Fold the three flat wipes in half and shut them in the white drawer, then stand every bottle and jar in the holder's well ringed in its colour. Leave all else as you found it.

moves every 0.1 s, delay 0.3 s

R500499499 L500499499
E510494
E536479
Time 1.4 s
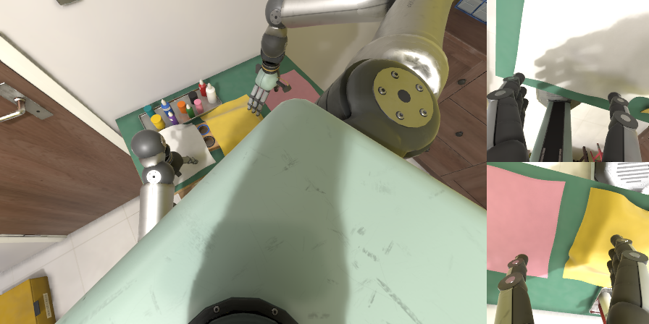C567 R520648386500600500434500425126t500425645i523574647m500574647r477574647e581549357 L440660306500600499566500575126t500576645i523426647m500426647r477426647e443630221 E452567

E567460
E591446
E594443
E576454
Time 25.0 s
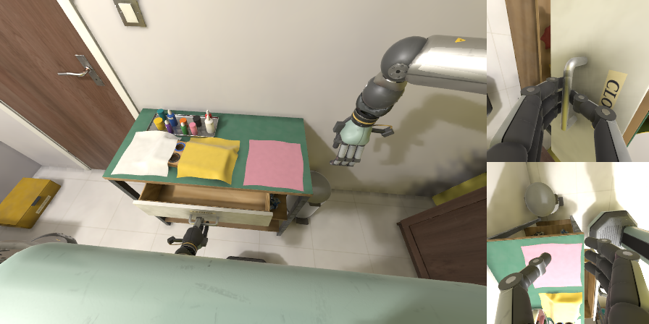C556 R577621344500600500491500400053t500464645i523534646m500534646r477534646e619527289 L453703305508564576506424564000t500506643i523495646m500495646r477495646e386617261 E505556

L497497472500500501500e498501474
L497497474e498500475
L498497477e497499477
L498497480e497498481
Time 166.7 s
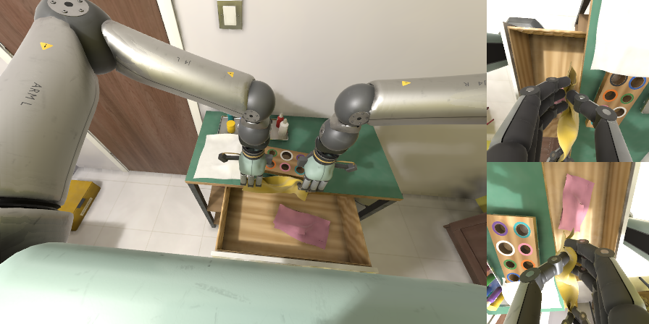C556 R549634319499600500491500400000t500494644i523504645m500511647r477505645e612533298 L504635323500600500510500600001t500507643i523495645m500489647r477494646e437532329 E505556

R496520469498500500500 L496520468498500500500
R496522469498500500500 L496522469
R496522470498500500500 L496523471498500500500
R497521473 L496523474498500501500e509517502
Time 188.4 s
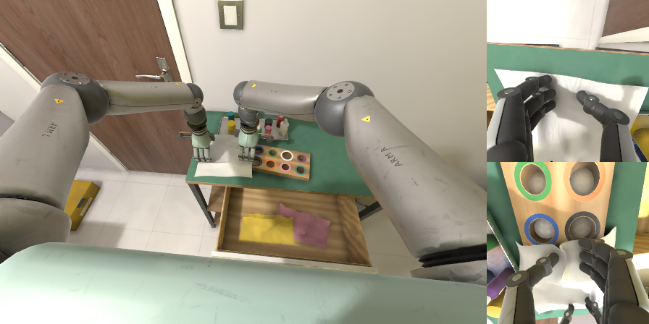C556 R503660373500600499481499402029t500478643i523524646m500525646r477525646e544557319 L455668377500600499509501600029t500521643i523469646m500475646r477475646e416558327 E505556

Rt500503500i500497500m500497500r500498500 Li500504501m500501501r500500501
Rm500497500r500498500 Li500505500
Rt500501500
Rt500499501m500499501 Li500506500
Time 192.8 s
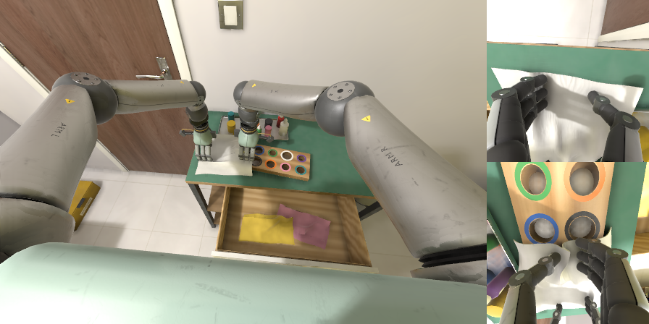C556 R503660373500600499481499402024t500480644i523521647m500521646r477521647e544557319 L457668381499600498511502599064t500541645i523460646m500460647r477459647e420558329 E505556

Lt500493500i500504500m500504500r500503500
Lt500492500i500504500m500504500r500504500
Li500504500m500504500
Lt500491499i500504500m500504500r500504500
L501501496499500500500i500504500m500504500r500504500
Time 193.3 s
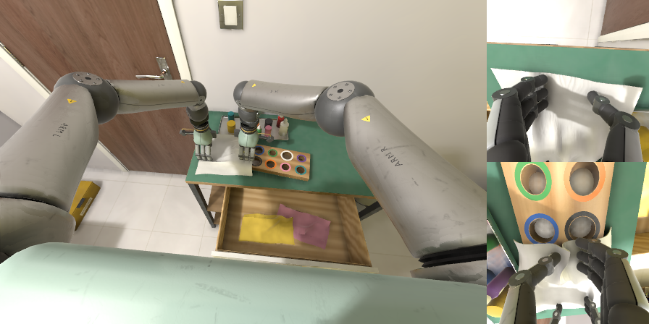C556 R503660373500600499481499402024t500480644i523521647m500522646r477521647e544557319 L457668381499600498511502599061t500540645i523461646m500461647r477461647e420558329 E505556

Lt500491499i500504500m500504500r500504500
L500501497t500494499r500503499
Li500503500m500503500r500503500
Lt500497500i500503500
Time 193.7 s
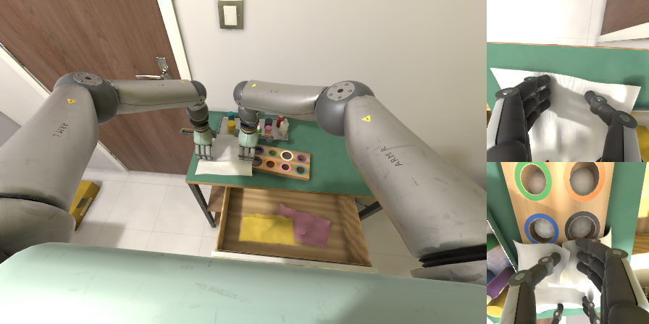C556 R503660373500600499481499402024t500480644i523521647m500522646r477521647e544557319 L457668381499600498511502599052t500535645i523465646m500466647r477465647e420558328 E505556

Lt500498500r500501500
Lt500495500i500504500m500503500r500502500
hold
Lt500493499i500504499m500503499r500503499
Lt500492499i500504499m500504499r500504499
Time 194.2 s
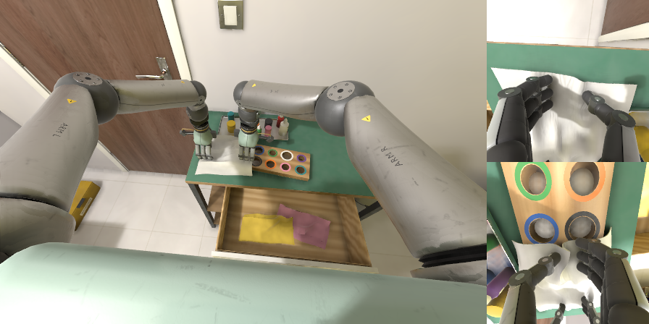C556 R503660373500600499481499402024t500480644i523521647m500522646r477521647e544557319 L457668381499600498511502599046t500532644i523468647m500469647r477469647e420558328 E505556

hold
Lt500495500
Lt500497500
Lt500499500
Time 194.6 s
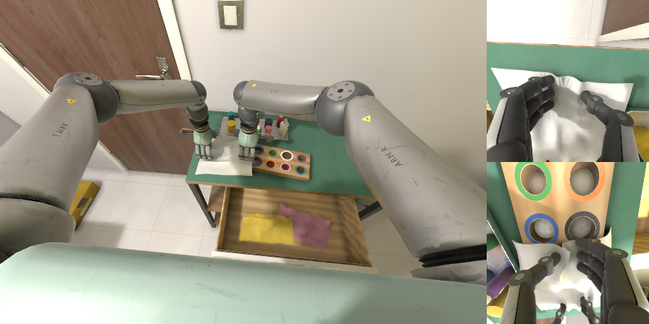C556 R503660373500600499481499402024t500480644i523521647m500522646r477521647e544557319 L457668381499600498511502599039t500529644i523471646m500472646r477471646e420558328 E505556

Li500501501r500500501
Lt500500501m500500501
Lt500499500
Lm500501500r500501500
L500501498500500500500t500498500i500502500
Lt500494499i500504499m500503499r500503499
Lt500493498m500504499r500504499
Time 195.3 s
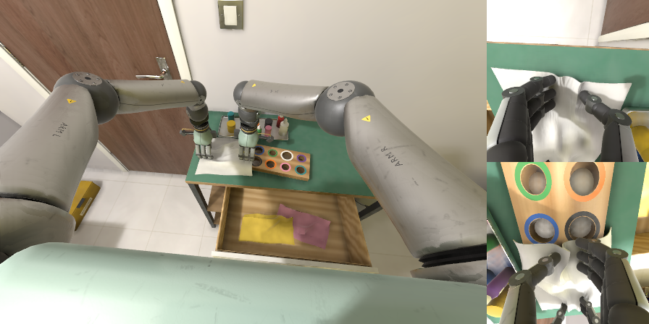C556 R503660373500600499481499402024t500480644i523521647m500522646r477521647e544557319 L457668381499600498511502599036t500527644i523473647m500473647r477473647e420558328 E505556

Li500504499
Lt500494499i500504500m500503500r500503500
Li500504500
Rt500500501i500499500m500499500r500499500 Lt500497500m500502500r500502500
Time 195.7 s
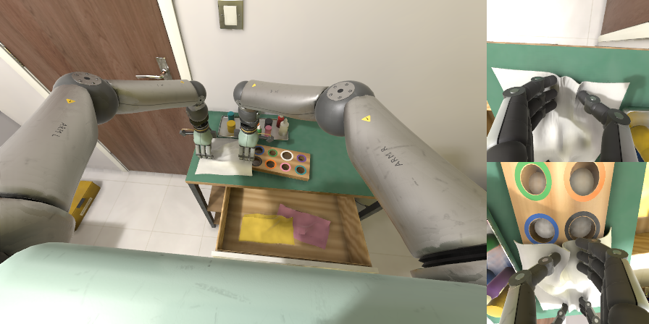C556 R503660373500600499481499402024t500480644i523521647m500521646r477521647e544557319 L457668381500600498511502599028t500522643i523475646m500476646r477476646e420558328 E505556

Lt500497500i500504500m500503500r500502500
Rt500503499i500498499m500498499r500498499 Li500505500r500502500
Rt500506498i500496499m500496499r500496499 Lt500498500i500505499m500503500r500502500
Rt500506498 Lt500498500i500506499r500503500
Lt500497500m500502500
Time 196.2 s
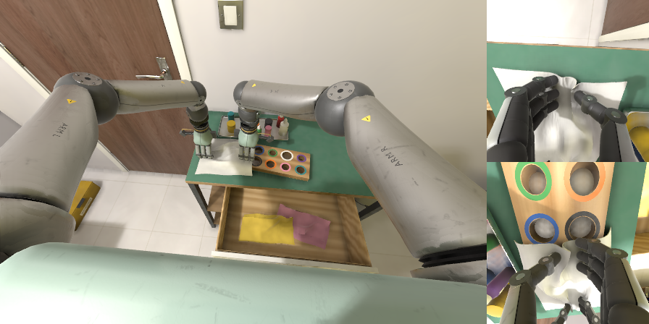C556 R503660373500600499481499402023t500480644i523520646m500521646r477520646e544557319 L457668381499600497511503599020t500518643i523476646m500480646r477479646e420559329 E505556

Ri500498500m500497500r500498500 Lm500502500r500502500
Rt500503500i500498500m500497500r500498500 Li500506500m500502500r500502500
Lt500498500m500502500r500502500
Ri500498500m500497500r500498500 Lm500502500r500502500
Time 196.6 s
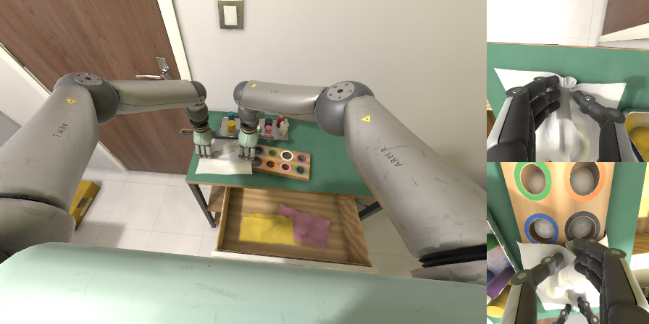C556 R503660373500600499481499402016t500485643i523517646m500519646r477517646e544557319 L457668381499600497511503599016t500515643i523479646m500482646r477482646e420558328 E505556

Rt500502500i500498500m500497500r500498500 Lt500498500i500506499m500502500r500502500
Rt500502500i500498500m500497500r500498500 Lt500498500m500502500r500502500
Rt500502500i500498500m500497500r500498500 Lt500497500i500507499m500502500
Rt500502500i500498500r500498500 Lm500502500r500502500
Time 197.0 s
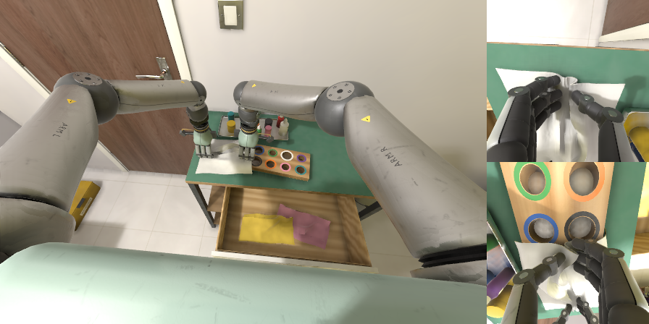C556 R503660373500600499481499402011t500487643i523514646m500516646r477515646e544557319 L457668381499600497511503599012t500514643i523480647m500484646r477484646e420558329 E505556

Rt500502500m500497500r500498500 Li500507499m500502500
Ri500498500r500498500 Lt500497499m500502500r500502500
Rt500502500m500497500r500498500 Li500506499m500502500r500502500
Ri500498500r500498500 L501501499t500497499i500506499
Rt500502500m500497500 Lm500502500r500502500
Rt500502499m500497499r500498499
